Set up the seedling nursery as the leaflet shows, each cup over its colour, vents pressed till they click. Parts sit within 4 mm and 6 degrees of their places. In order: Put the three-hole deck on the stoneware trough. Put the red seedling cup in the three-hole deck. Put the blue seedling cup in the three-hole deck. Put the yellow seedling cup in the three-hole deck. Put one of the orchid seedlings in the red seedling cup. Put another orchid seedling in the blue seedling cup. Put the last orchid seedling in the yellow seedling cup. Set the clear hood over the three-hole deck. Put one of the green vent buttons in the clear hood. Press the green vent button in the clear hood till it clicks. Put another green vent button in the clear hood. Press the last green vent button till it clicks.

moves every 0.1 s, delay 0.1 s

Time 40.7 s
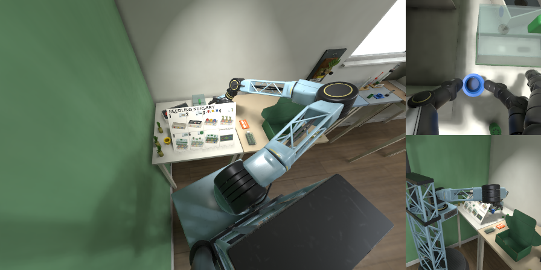C555 R526693431456590494487500599041t500467675i530607670m500531677r470607670e630594354

R486453505i500492504r500492504e490476500
R479454508i500493504r500494503e486479506
R473457510500499500500i500494503r500495502e482482512
R467462513500498501500e478485518
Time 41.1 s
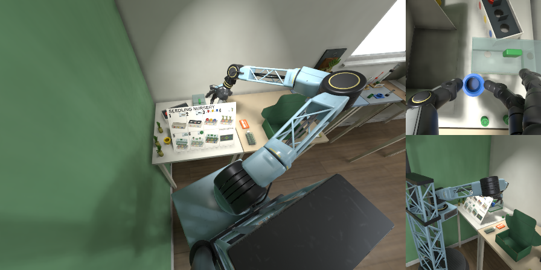C555 R519672433456590495487500599041t500467675i530598675m500531677r470598675e626583354

R463468515500498501500
R458475516500498500500
R455483517500498500500
R452491518500498500500
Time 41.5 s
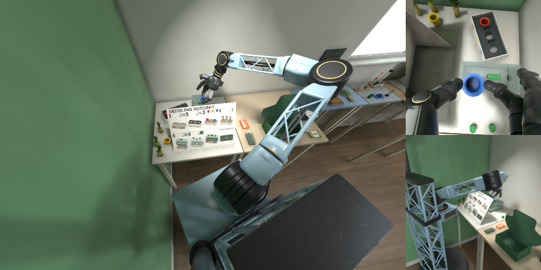C555 R502660440456590493484500599041t500467675i530595676m500531677r470596676e615578363

R452498518e464503531
R453507518500498501500e464506530
R455516518
R459525517501499500500
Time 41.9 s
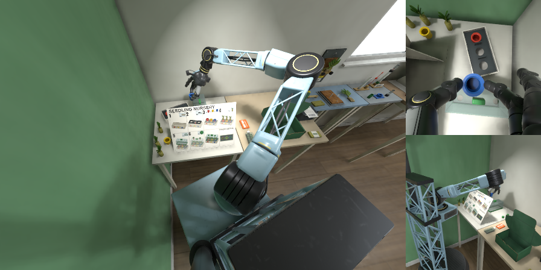C555 R482660448456589491481501598041t500467675i530595676m500531677r470596676e600579377

R464533514501499500500
R471538511
R479543508
R488540505
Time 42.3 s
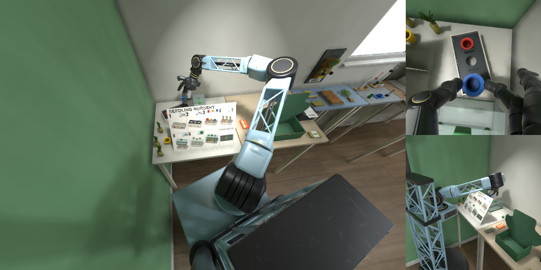C555 R467675453457590490479501598041t500467675i530595676m500531677r470596676e586588389

R494532503501500501500e494514507
R499522501e498508503
R499514500501500500500e501506501
hold
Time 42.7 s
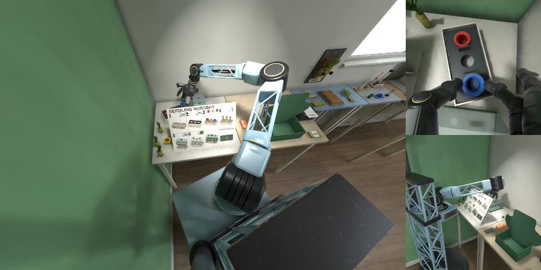C555 R464687454456589490479500598041t500467675i530595676m500531677r470596676e583595392

R500502500
hold
hold
R501500499501500500500
R502501499
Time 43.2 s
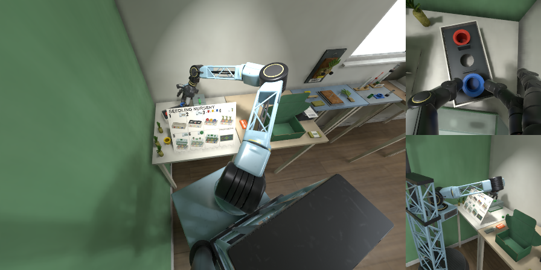C555 R464689454456589491479500598041t500467675i530595676m500531677r470596676e583596393

R502503499501500500500
R500506499
R500508500
R500509500
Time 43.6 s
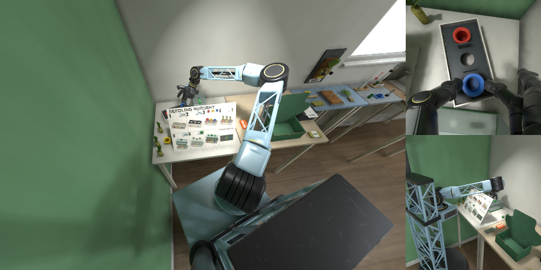C555 R465691454456590492479499598041t500467675i530595676m500531677r470596676e584596393

R500509500
R500508499
R500506500
R500504500
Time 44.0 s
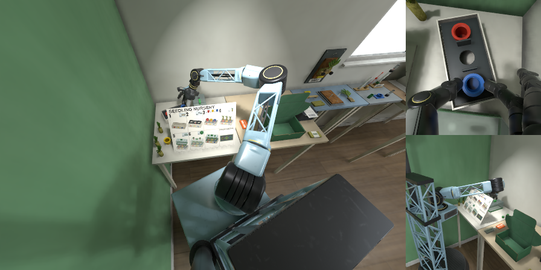C555 R465694454456590492479499598041t500467675i530595676m500531677r470596676e584599393

hold
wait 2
R500501500t500506499m500489498
Rt500501500m500499500
R500501500t500499500m500501500
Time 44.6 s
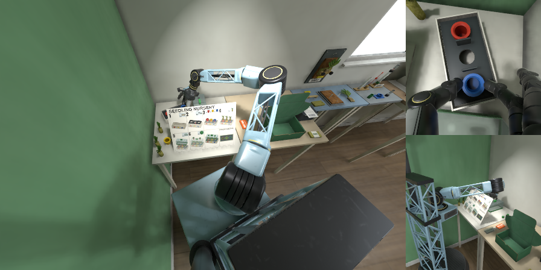C555 R465695454456590492479499598041t500467675i530595676m500531678r470596676e584599393

R500501500
Rt500499500
R500499499t500498500m500500499
R500494499t500494500i500502499m500504500r500502499
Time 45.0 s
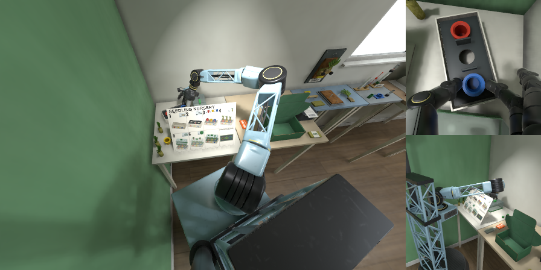C555 R465695454456590492479499598045t500466676i530595676m500534678r470596676e583600393

R500486499t500491500i500515492m500507500r500514492
R499474499t500493500i500520488r500520488
R498464497500499499500t500497500i500520487m500503500r500520488e498478495
R496455494500499498500i500515489r500515489e495469493
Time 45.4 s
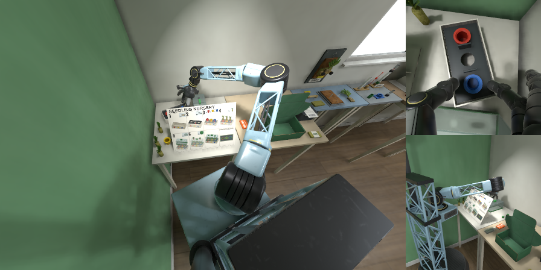C555 R465687454456590492479498598058t500458676i530611668m500539678r470611667e584597392

R494450490500498497500i500510492r500509493e493466492
R492449486501498496500i500506495
R490450484501497496500
R488452480501496495500r500504496
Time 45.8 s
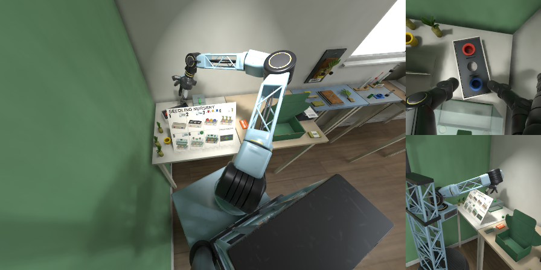C555 R462667449461592492476498597058t500458676i530623658m500540678r470622660e582582389

R488454476501496494500i500501499
R488456471501496493500e482462487
R487459468501495492500r500503497e481461485
R487463464502494491500
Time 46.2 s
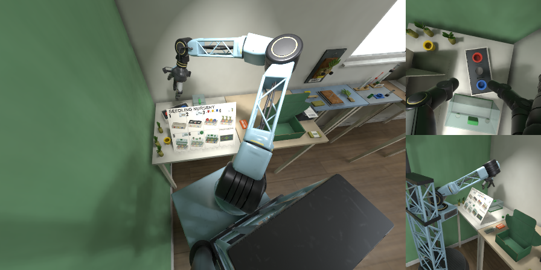C555 R457647438470595492471498596058t500458676i530624657m500540678r470621660e576567384

R488466461502494491500
R488472456502494490500r500503497
R487478454503493490500
R487486451504493489500e476468481
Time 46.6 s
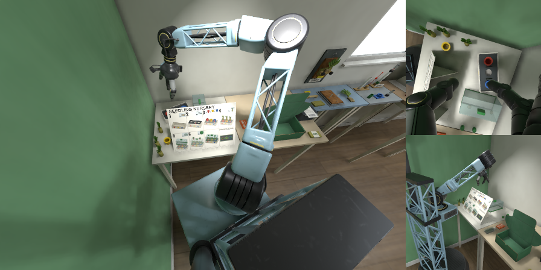C555 R452633420484598495462499593058t500458676i530625657m500540678r470620661e568551376

R488495449504493489500r500503497e474470481
R487506449504493490500
R487517452504494490500r500503497
R488527458503495492500r500503497
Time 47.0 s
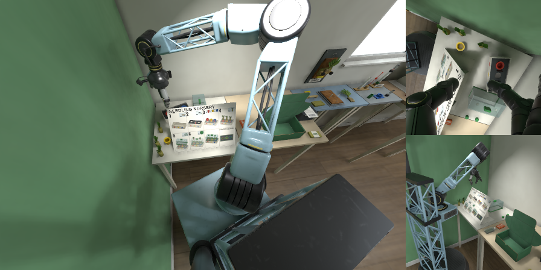C555 R447633399499600501453499588058t500458676i530625657m500540678r470618662e558539369

R489535464503495493500r500506494
R491542472502496495500
R491546477502497497500e472507511
R492549482501498498500e474511513
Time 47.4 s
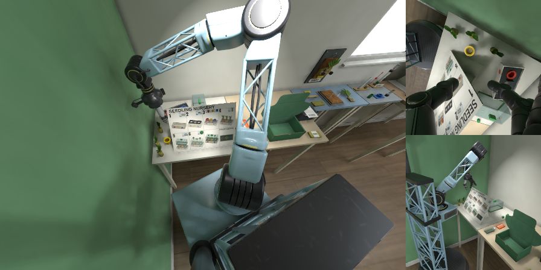C555 R443649385509599505447500585058t500458676i530625657m500540678r470618662e545537369

R494550486
R497550491500500500500
R498548495
R498542496
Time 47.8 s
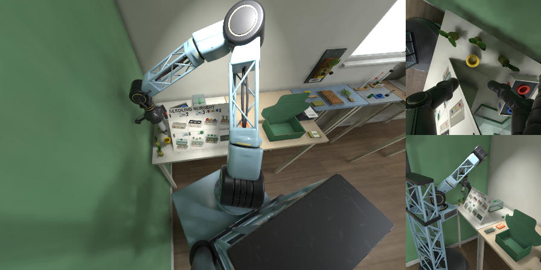C555 R440671379511599506446501584058t500458676i530625657m500540678r470619662e534544376

R499533498
R500522499
R500513500
R500506499
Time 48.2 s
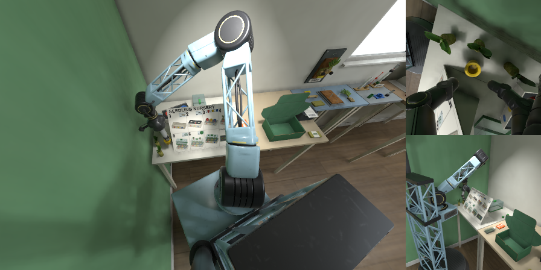C555 R440684378510599506446500584058t500458676i530625657m500540678r470619662e529551382

hold
hold
hold
R500505500
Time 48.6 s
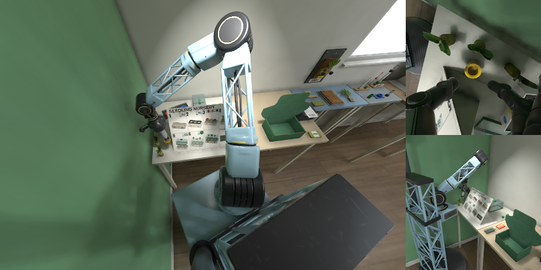C555 R440685378510599506446500584058t500458676i530625657m500540678r470619662e529552382

R500511500r500505496
R499518500
R499522499r500505496
R499524499r500504497
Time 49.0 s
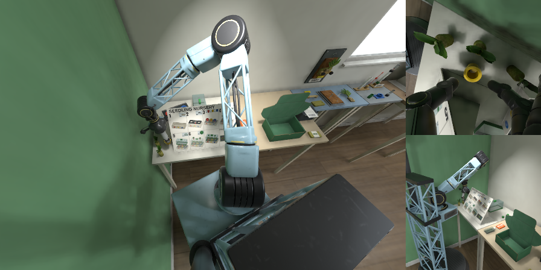C555 R440691378510599506446500584058t500458676i530625657m500540678r470622660e527554384

R500522500
R500516501
R500509500
hold
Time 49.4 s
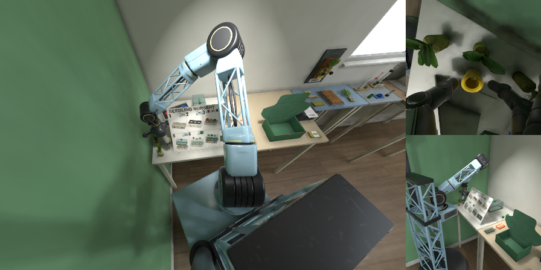C555 R440699378510599506446500584058t500458676i530625657m500540678r470624658e523560387

R501501499
hold
R500500500
Rt500501500m500499500
Rt500505500m500495500
Rt500508500m500492500
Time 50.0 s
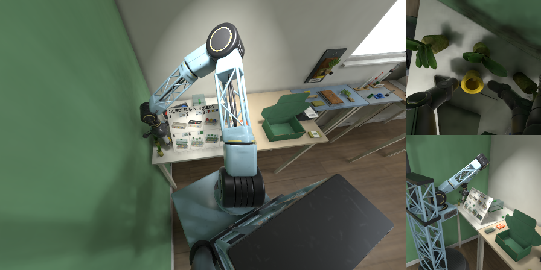C555 R440699378510599506446500584058t500458676i530625657m500540678r470624658e523560388

Rt500511500m500490500
Rt500503500i500499501m500496500r500500499
Ri500500501m500499500r500501499
Rt500504499i500497502m500492498r500500499
